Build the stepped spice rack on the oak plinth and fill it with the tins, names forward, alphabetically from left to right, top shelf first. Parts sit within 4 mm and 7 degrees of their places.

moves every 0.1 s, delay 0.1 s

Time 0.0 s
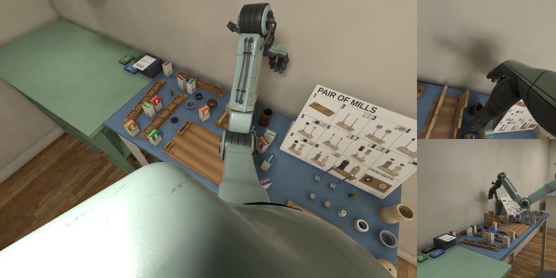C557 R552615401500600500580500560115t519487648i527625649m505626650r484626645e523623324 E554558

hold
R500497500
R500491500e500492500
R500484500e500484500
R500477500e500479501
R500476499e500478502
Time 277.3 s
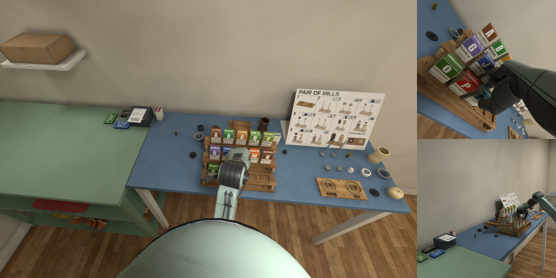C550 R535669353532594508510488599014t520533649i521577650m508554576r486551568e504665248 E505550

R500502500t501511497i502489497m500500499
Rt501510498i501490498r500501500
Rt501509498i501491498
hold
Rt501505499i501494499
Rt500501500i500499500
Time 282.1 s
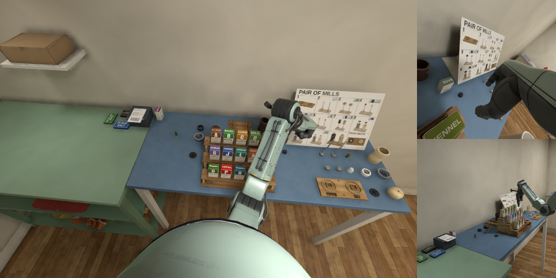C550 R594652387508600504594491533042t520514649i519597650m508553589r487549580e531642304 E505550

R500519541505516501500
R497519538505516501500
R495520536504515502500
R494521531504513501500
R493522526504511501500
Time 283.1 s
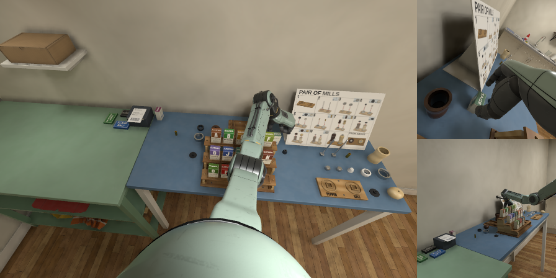C550 R592674414506599512600495494042t520514649i519597650m508552589r487549580e530624323 E505550

hold
hold
hold
R499508501t500503500i500497500
R499515500t500507500i500493500
R500518500t500510500i500490500
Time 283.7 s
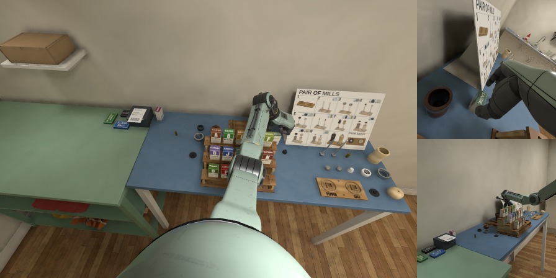C550 R591677414506599512600495494040t520516649i519596650m508552589r487549580e529624323 E505550

R500517500t500511500i500494500
R500511500t500504500i500495500
R500506500t500503500i500496500
Rt500504499i500494499
Rt501518496i502482496m500500497r500500497
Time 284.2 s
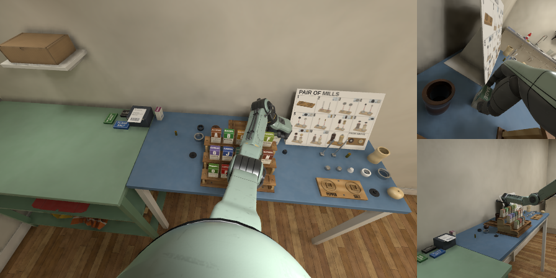C550 R592683414506599512600494494026t520525649i519587650m508552589r487549580e530624323 E505550

Rt502529492i504472492m500500496r500500496
Rt502526493i504474493
Rm500500496r500500497
Rt502522495i504478495m500500496r500500497
R500499500t502519496i503480496m500500496r500500497
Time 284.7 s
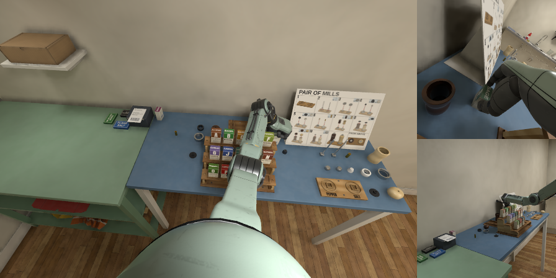C550 R592683414506599512600494494022t520527648i520585650m508553585r487549576e530624323 E505550

R500496500t501517496i502482496m500500496r500501497
R500488498500497500500t501515497i501485497m500500496r500501497
R501482495500493501500t501512498i501487498r500501497
R503481490500488501500t501510498i502489498m500501497r500501497
R505483487500483500500t501509498i501491498r500501497
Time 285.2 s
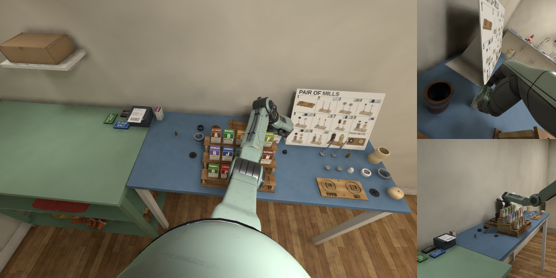C550 R592678413504599512600495502023t519527649i519585650m508553578r487550570e530630318 E505550

R506486485500481500500t501507499i501492499m500501498r500501498
R506487484500481500500t501506499i501494499r500501499
R506488481500482500500t501510498i501491498
R506488479500482501500
R507490477500481501500
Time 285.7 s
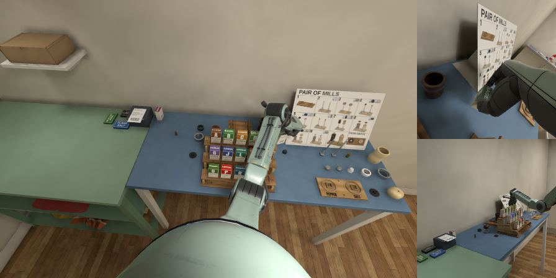C550 R595671405501599513594495533025t520526649i520585650m508554576r486551568e532639308 E505550

R507491476500481501500t501513498i502488498
R507493474500481501500t501515497i502485497
R508494474500481500500t501516497i502484497
R508497473500482500500t501515497
R507499471500482501500i502485497
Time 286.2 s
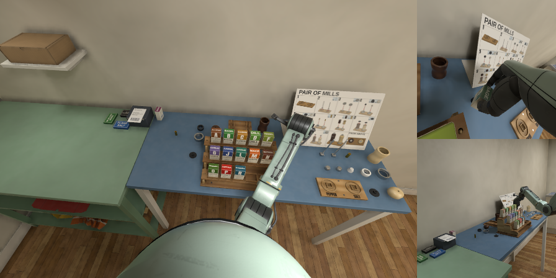C550 R599666390496599512573495568024t520527648i520585650m508554576r486551568e538647293 E505550

R507501471500481501500t501514497i502486497
R508503471500481500500t501513498i502487498
R507506472499481500500t501512498i502488498
R507507473499481501500t500511498
R506509473500482501500t500510498i501489498
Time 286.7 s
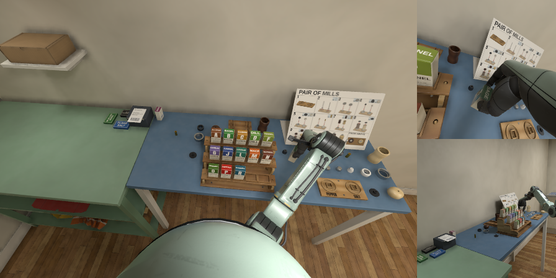C550 R603667374492599510544495590024t520526649i520585650m508554576r486551568e543649284 E505550

R506510474500482500500t500509498i501491498
R505512476500481500500
R504513478500481501500t501508499
R504515480500481501500t501511498i501490498
R504517483500482500500t501514497i502487497
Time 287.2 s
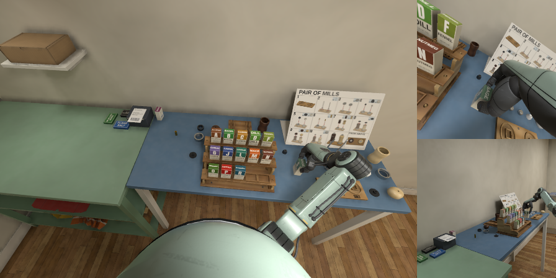C550 R605674360488599507509495599025t520526649i520585650m508554576r486551568e549648278 E505550

R503519488500487500500t501515497
R501520492500492500500t501515497i502486497
R500514496t501516497
R500507498i502485497
hold
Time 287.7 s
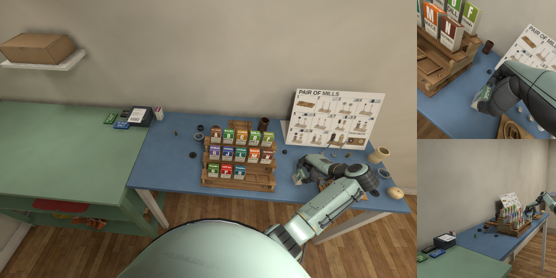C550 R606683355487599505492494599024t520526648i520585650m508554576r486551568e551648277 E505550

R500501500
hold
Rt501514497i502486497
Rt501511498i502490498
Rt500504500i500496500
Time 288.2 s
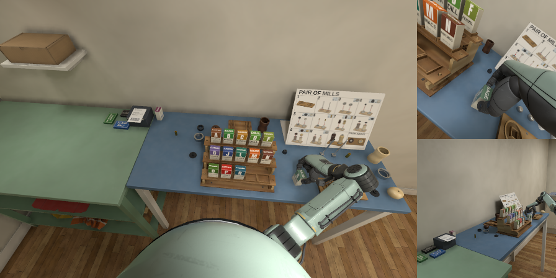C550 R607683355488599505492494600024t520526648i520585650m508554576r486551568e551648277 E505550

R500499500t500499500i500501500
hold
Rt500499500
Ri500501500
Rt500497500i500503500
Ri500504500
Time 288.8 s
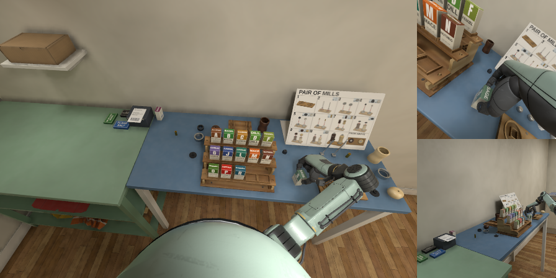C550 R607683355488599505492494600028t519524649i520587650m508554576r486551568e551648277 E505550

Ri500502500m500500501r500499501
Ri500501500m500499506r500498506
Rm500500507r500497508
Rm500500507r500498508
Rm500500507r500499506
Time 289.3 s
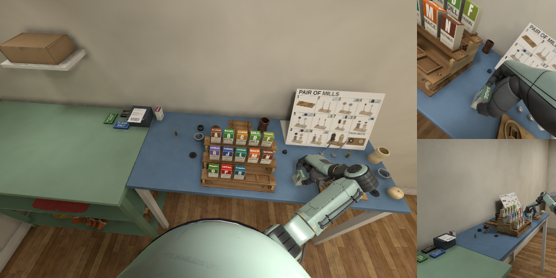C550 R607683355488599505492494600031t519522649i520590650m508553581r487549573e551648277 E505550

Rm500499506r500500504
R500499500
R500498500m500500502
R500496500
R499485500
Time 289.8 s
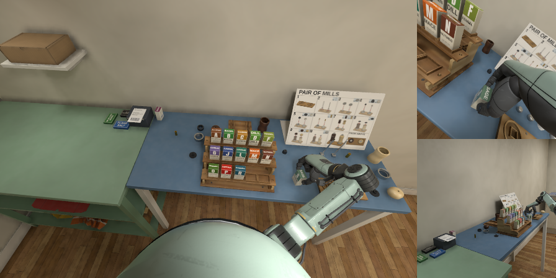C550 R607683355488599505492494600031t519522649i520590650m508552589r487548579e551648277 E505550

R499474500
R500474500501505501500
R500481499501511502500
R500488499502515502500
R500493499502517502500
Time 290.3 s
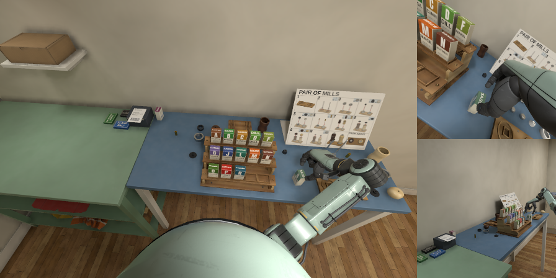C550 R606672355487599507500493600031t519522649i520590650m508553589r487548579e551648277 E505550

R500496499502517502500
R500498500502517501500
R500499500502518501500
R499499499502518501500
R498500499502517500500
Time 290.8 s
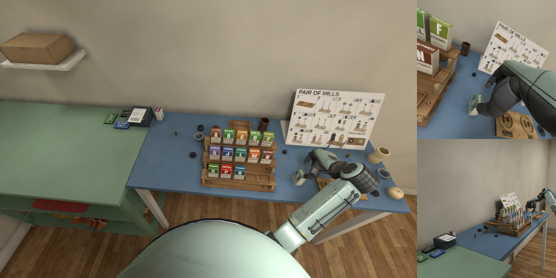C550 R607670355487598515534490594031t519522649i520590650m508553589r487548579e543653273 E505550

R499500500502517500500
R499499500502517500500
R499499499502517500500
R499499499502518500500
R499499500502518500500
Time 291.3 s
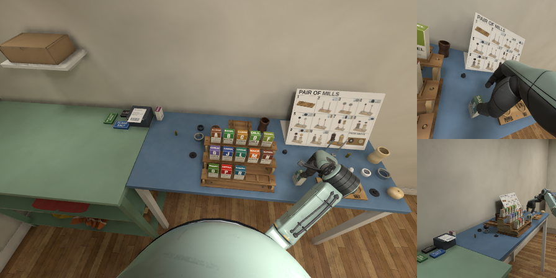C550 R606669355494597523565487574031t519522649i520590650m508553589r487548579e532658269 E505550

R499499500502517499500
R499499500502517499500
R498500500502517500500
R499500500502517500500
R499499500501518499500
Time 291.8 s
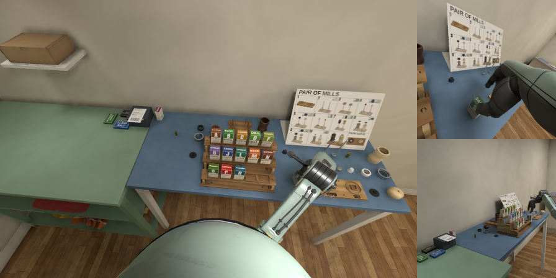C550 R606669355502596528585484551031t519522649i520590650m508553589r487548579e527660268 E505550

R499500500501518499500
R498501501501517499500
R498502501501517499500
R499503500501515499500
R500506500501512499500
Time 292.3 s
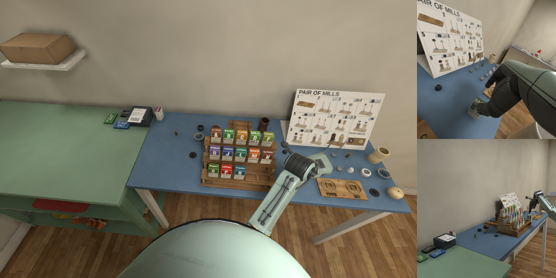C550 R606669355513595528597481516031t519522649i520590650m508553589r487548579e522661270 E505550

R500512500500507500500
R499516500500503500500
R499511501
hold
hold
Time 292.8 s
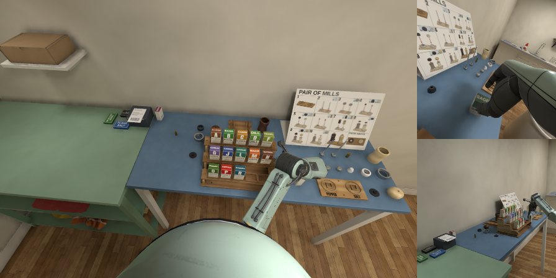C550 R606675355517595527598481507031t519522649i520590650m508553589r487548579e520661269 E505550

hold
R500508500t500504500i500497500
R500516500500499500500t500507500i500493500
R500518500t500510500i501490500
R500517500t500507500
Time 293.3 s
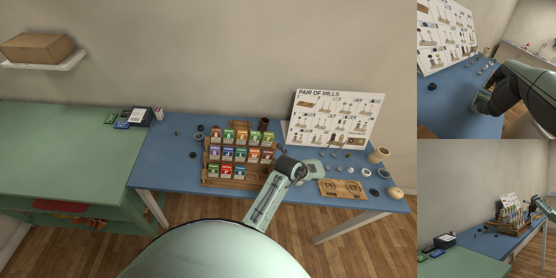C550 R606679355516595527598481508024t520526649i520586650m508553589r487548579e520661268 E505550

R500512500t501508498i501492498m500500499r500500499
R500506500t500499500i500499500m500500501r500500501
R500502500t500498500
Rt500512497i501488497m500500499r500500499
Rt502526492i504474491m500499496r500500496
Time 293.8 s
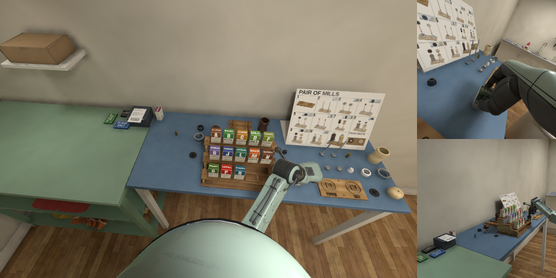C550 R606684355516595528598481508017t520531648i521580650m508553590r487548580e519662267 E505550

Rt503533488i505468487
Rm500500496r500500496
Rt504532489m500500496r500500497
R500499500i505471489m500500496r500500497
R499496500t504530490i505473490m500500496r500501497
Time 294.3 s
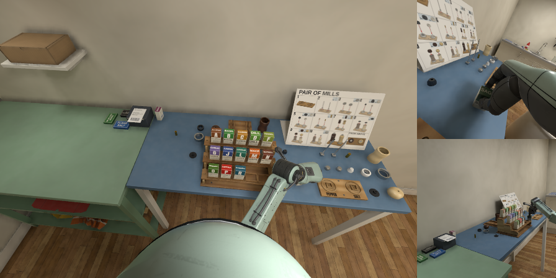C550 R606684355516595528598481508012t519534648i521576649m509552583r487548574e519662267 E505550

R497488497500497500500t504527491i504476491m500500496r500501497
R493480494500494500500t504523493i504478493m500500496r500501497
R488478490500489501500t503521494i503481494m500500497r500501497
R483479487500485501500t503519495i503482495m500501497r500501497
R479480486500483501500t502518495i502484495r500501498
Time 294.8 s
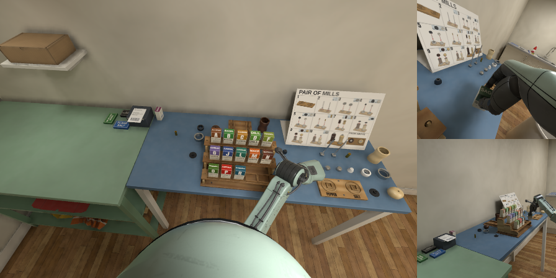C550 R601674351511595530596481523012t519534648i521577649m509553577r487550569e517663263 E505550

R477481487500482501500t502517496i502485496m500502499r500502499
R474482489499482501500t502516496
R472484490499482501500
R471485492500482501500i502486496
R470486494500482501500t502515496
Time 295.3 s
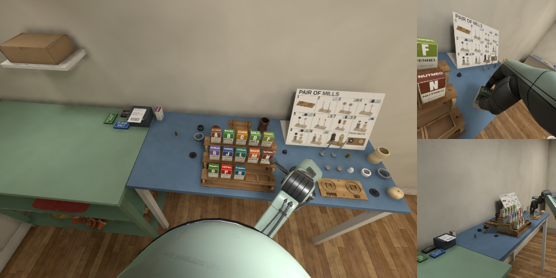C550 R587665345501595531584482551013t519533648i521577649m509554576r486552568e514664257 E505550

R469487496500482501500
R469489498500482501500i502487496
R470491501500482501500
R471493504500482501500
R472495506500482500500t502516496i502486496
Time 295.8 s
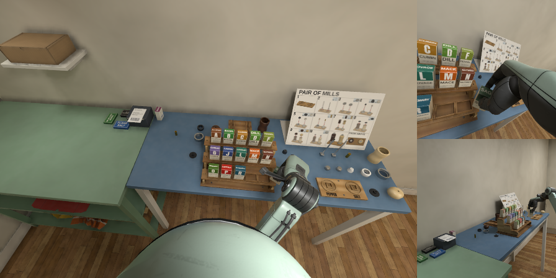C550 R570659344491595530562482576013t519534648i521577649m509555576r486552568e512665254 E505550

R473496507500482500500t503517495i503484495
R475499508500481501500
R477501509501482501500
R481503510501482501500t502518495i502484495
R483505509500482501500t502519494i502483495
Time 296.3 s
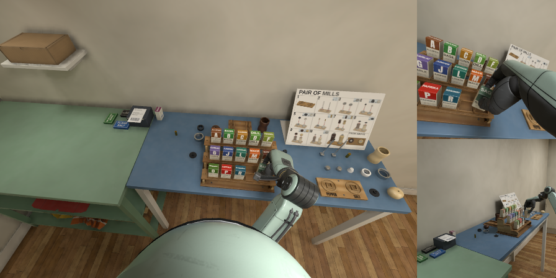C550 R556658348482595526532481593013t520534648i521577649m509555576r487552568e513664256 E505550

R486508509500484501500t502520494i502482495
R489511508501486501500
R493514505501491500500t502519495
R497516502t502518495i503483495
R499510500t502517495i502484495
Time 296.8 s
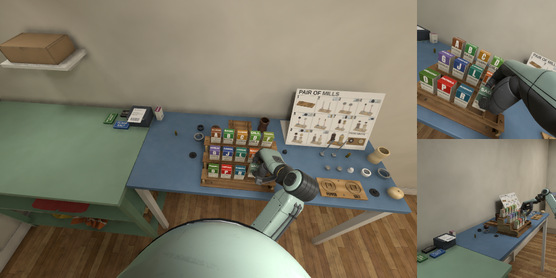C550 R549665352476595521509481598013t520534648i521577650m509555576r486552568e515664258 E505550

R500503500500500500500t502516496i502485496
Rt502515496i502486496
hold
hold
R500502499500500501500t502514496i502487496
R500504498
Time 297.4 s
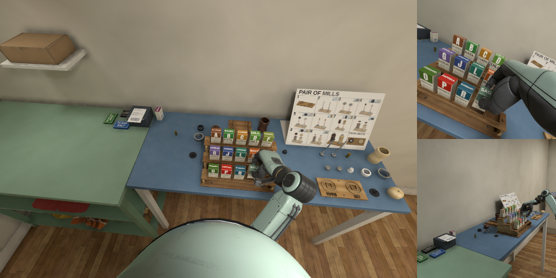C550 R549666352476595521509481598013t520534648i521577650m509555576r486552568e514664257 E505550

R500505499
R500505500t501516496i502486496
R500506500t502518495i503484495
R500506500t502519495i503483495
R500505500t502520494i503482495
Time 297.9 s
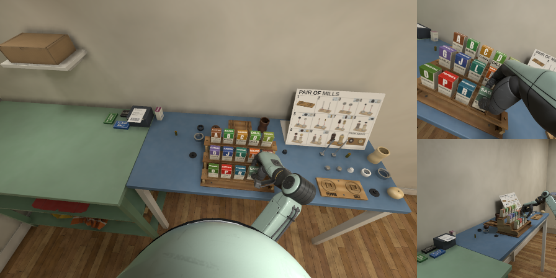C550 R549669351475595521509481598013t520533648i521577649m509555576r486552568e513664256 E505550

R500504500
hold
hold
Rt502518495i502483495
Ri502484495
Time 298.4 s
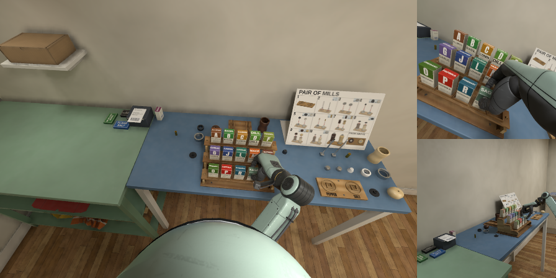C550 R549671351475595521509481598013t520534648i521577650m509555576r486552568e513664256 E505550

R500500499t502513497i502488497
Rt501504499i501496499
Rt500499500i501500500
Ri500501500
hold
Rt500499500i500501500
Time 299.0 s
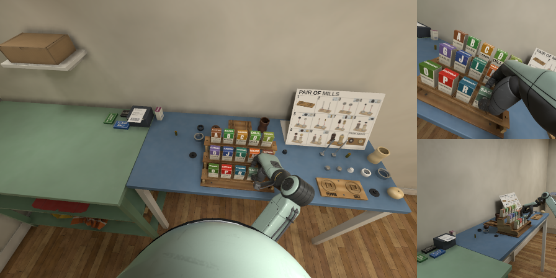C550 R549671351475595521509481598016t520532648i521580650m509555576r486552568e512664255 E505550

Rt500497500i500502500
Rt500493500i499507500m500499504r500498503
Rt500490500i499511500m500498508r500499506
Rt500489500i499512500m499498509r500499506
Rt500489500i499511500m499499508r500499507
Rm499500505r500498505
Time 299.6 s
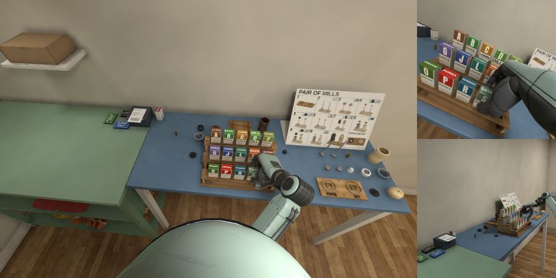C550 R549671351475595521509481598033t520520648i520592650m508552585r487551574e512664255 E505550

Rm500500503r500498505
Rm500500502
hold
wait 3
R500499500
hold
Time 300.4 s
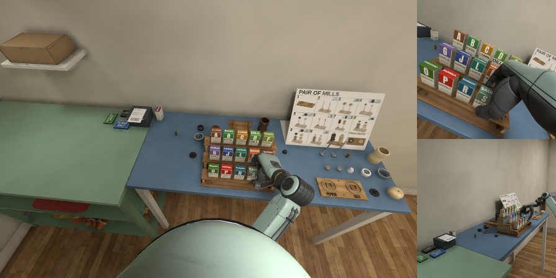C550 R549671351475595521509481598041t520514648i519597650m508552589r487548580e513664255 E505550

R500499500
R500499499
R500496499
R499485498
R499472497
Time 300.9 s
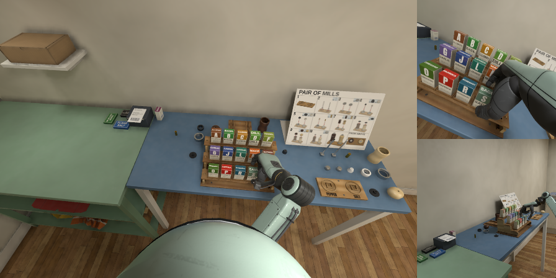C550 R549669351475595521509481598041t520514648i519597650m508552589r487548580e513664256 E505550

R500461498
R501454500
R501450500
R500451500
R500457500
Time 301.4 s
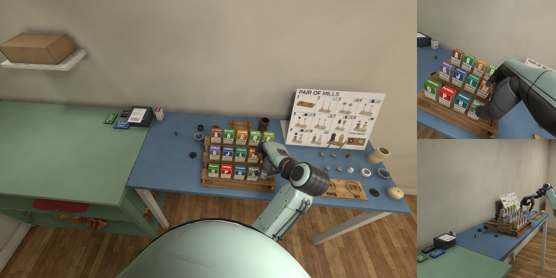C550 R549645350476595521509480598041t520514648i519597650m508552589r487548580e525660268 E505550

R500466501
R500482501
R499495500
hold
hold
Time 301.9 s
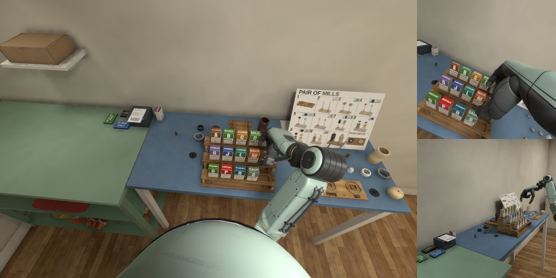C550 R549633350475595521509481598041t520514648i519597650m508552589r487548580e531657274 E505550

B500500501
B501500508
B504500520
B507500534
B508500545
R498500502 B509500551
